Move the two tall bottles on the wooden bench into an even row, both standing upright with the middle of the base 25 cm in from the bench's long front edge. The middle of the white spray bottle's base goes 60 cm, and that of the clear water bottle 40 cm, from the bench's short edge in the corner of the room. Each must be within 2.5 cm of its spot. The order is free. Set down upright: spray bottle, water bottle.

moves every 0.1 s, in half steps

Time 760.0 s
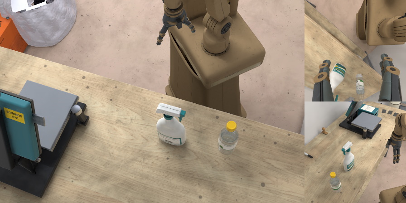C563 R494752437500600500591500540106t500437622i510562623m490562623e526727465

R500500498
R496504487494500497500t500506500i500494500m500494500
R491508472483500491500t500512500i500489500m500489500
R487510461476498488500i500489500m500489500
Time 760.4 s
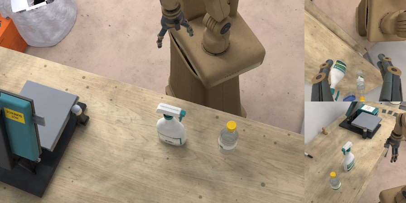C563 R492753433505600492591499541095t500445623i510554624m490554624e525727464

R483510458474498487500t500510499i500490499m500490499
R483512456474500487500t500507499i500490499m500490499
R484514454472500487500t500506500i500489500m500489500
R484514452470500486500t500505500i500490500m500490500
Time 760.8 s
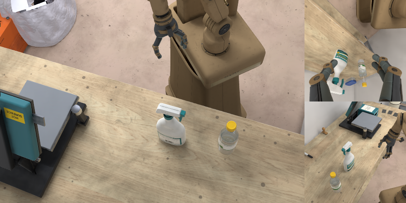C563 R489756423515595472591498542075t500453622i510542623m490542623e521728463

R484514450468500486500t500506500i500495500m500495500
R485516449466500486500t500507500i500496500m500496500
R483518448466502488500t500500501i500497500m500497500
R483518448468502488500t500510500i500488499m500488499
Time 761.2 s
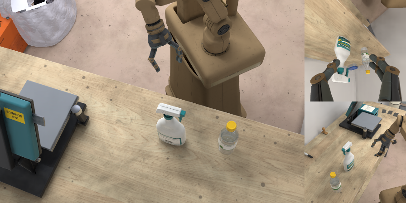C563 R486760412525583449591498542065t500458623i510537623m490537623e518729463

R485518449468502488500t500502500i500499500m500499500
R485518449466504488500i500501500m500501500
R485520449466504488500t500499499
R487520449468502488500i500503500m500503500
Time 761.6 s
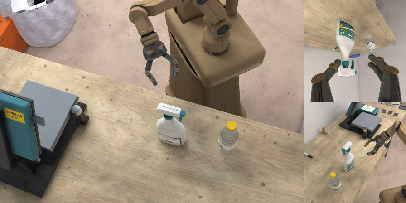C563 R483763400531565430591499541060t500462622i510535623m490535623e514730462

R487520447468502488500t500501500
R487522447468504488500
R489522447468504488500
R493520450470504488500
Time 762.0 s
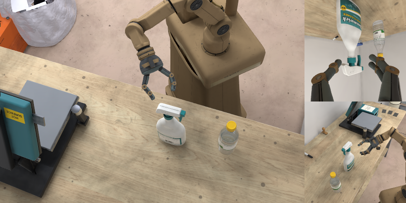C563 R480767389535543417592500539060t500462622i510537623m490537623e508733459

R493518458475504491500
R497512473485504495500
R500506488
R503502496498500500500
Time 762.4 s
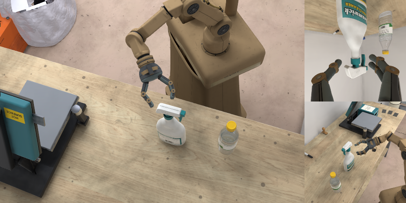C563 R479769384535533412593500537060t500462622i510537623m490537623e505735457

hold
Ri500499500m500499500
R507506481t500502500i500498500m500498500
R520512459t500509499i500493500m500493500
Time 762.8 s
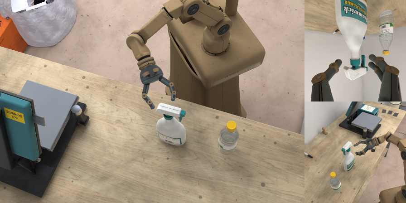C563 R480770382535533412593500537058t500463622i510536623m490536623e505736456

R526516446t500505500i500495500m500495500
R522518447t500505500i500495500m500495500
R516516458t500501500i500499500m500499500
R512512470t500511498i500492499m500492499
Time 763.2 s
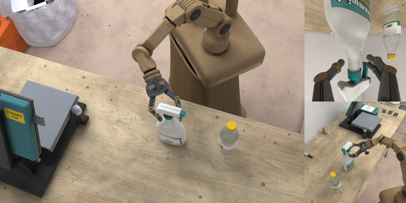C563 R485773371535533412593500537048t500469622i510531623m490531623e506737451

R507506481t500502500i500497500m500497500
R504502491t500507499i500494499m500494499
Rt500497501i500500501m500500501
Rt500499501
Rt500504501i500496501m500496501
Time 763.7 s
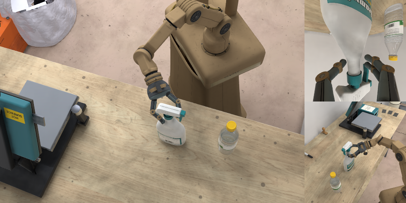C563 R485774370535533412593500537040t500473622i510527623m490527623e506738450

Rt500505500i500495500m500495500
Rt500505500i500494500m500494500
Rt500500499i500494500m500494500
Ri500494500m500494500
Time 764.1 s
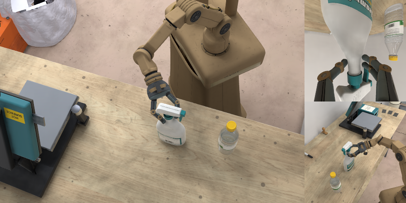C563 R485774370535533412593500537030t500476622i510520623m490520623e506738450

Ri500494500m500494500
Ri500494500m500494500
Rt500499501i500499500m500494500
Ri500500499m500494499
R500502498t500501500i500497499m500498499
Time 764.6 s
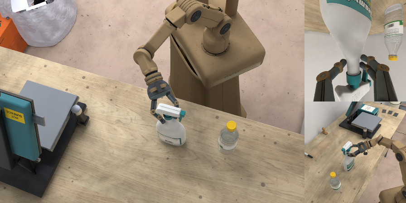C563 R486774370535533412593500537028t500474623i510517623m490514624e506738450

Rt500514496i500488496m500491496
Rt500526490i500480492m500483492
Rt500531486i500476489m500478489
Rt500529486
R500496500t500529486i500476489m500478489
R500486500
